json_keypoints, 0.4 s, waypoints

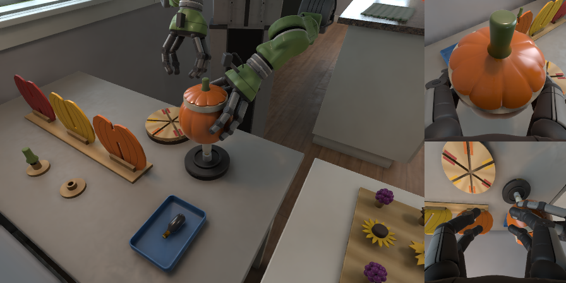R 304 -169 230, 40 -11 -91, 34 94 4, 50, tips 18 -33 147, 18 33 146, -18 32 146, -18 -33 146. L 422 -90 172, 32 -68 -66, -90 -43 1, 122, tips 19 69 147, 18 -68 147, -18 -67 147, -18 68 147. Base. Camera 923 -36 528, -75 -7 -66, -9 100 0
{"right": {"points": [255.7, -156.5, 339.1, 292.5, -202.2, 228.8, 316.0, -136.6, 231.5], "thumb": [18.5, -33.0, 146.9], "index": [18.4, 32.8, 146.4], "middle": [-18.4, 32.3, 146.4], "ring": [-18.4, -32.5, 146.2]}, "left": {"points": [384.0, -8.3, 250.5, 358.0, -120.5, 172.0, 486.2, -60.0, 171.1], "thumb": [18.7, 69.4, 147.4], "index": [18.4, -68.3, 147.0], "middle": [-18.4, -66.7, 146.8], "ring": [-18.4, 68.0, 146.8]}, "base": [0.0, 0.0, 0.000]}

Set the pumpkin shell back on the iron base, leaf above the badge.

{"right": {"points": [256.1, -156.7, 339.9, 292.8, -202.4, 229.5, 316.5, -136.7, 232.3], "index": [18.4, 33.4, 146.2], "middle": [-18.4, 32.0, 146.3], "ring": [-18.4, -30.9, 145.8]}, "left": {"points": [384.5, -9.0, 201.4, 364.6, -117.1, 121.7, 479.7, -63.4, 121.4], "thumb": [17.5, 50.2, 151.5], "index": [23.4, -21.3, 149.0], "middle": [-13.4, -28.8, 149.8], "ring": [-16.4, 18.0, 147.8]}, "base": [0.1, 0.1, 0.000]}
